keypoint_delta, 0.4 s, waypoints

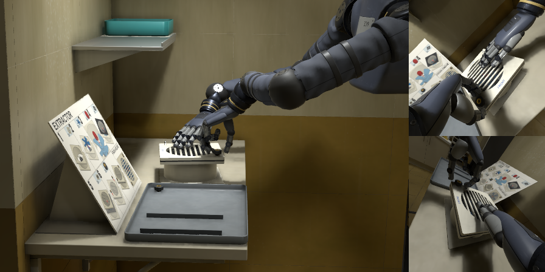R -5 512 2089, -3 98 -20, -54 -19 -82, 30, tips 56 104 74, 27 143 97, 4 154 102, -18 145 97, -40 123 85. L 42 456 1928, 0 100 1, 97 0 -25, 36, tips 16 -21 125, 24 -72 126, 6 -72 125, -10 -41 66, -21 -39 58. Camera 563, 0 21 98, 100 -1 0

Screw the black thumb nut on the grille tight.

R498508499502498495517507519t500500500i500500500m499487513r501497503l500500501 L499506500504500529495500470t500500500i500500500m500499500r500500500l500500501
